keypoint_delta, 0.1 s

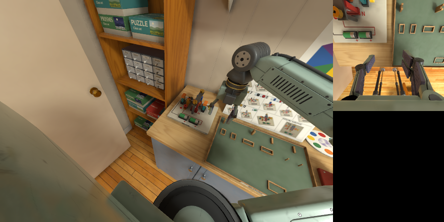R 237 367 329, 0 100 0, 86 0 -52, 70. Base. Camera 562, 0 72 69, 100 0 0

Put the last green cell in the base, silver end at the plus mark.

done
